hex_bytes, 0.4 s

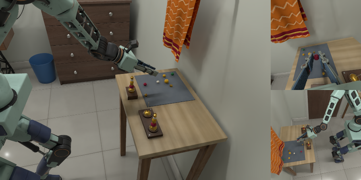R 100 506 731, 80 54 27, 33 -2 -94, 22. Base. Camera 653, 3 65 76, 100 -5 0

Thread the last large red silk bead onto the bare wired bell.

72CBCD6267417FF882DDF800800800
